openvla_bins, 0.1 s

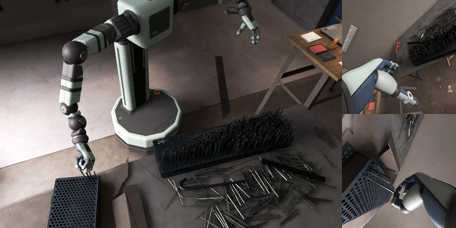R -365 236 1097, -39 92 -5, 90 37 -25, 0, tips 15 31 91, 16 44 92, 6 37 56, -8 35 49. L 368 -369 1318, -4 64 76, -73 -54 42, 81, tips 13 10 103, 18 -89 104, 3 -89 105, -11 -90 102. Base. Camera 1161, 4 -65 -76

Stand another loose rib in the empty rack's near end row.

128 129 130 125 127 129 0 128 128 128 128 128 128 128 128 128 128 128 128 128 128 128 128 128 128 255 128 128 128 128 128 128 128 128 128 128 128 128 128 128 128
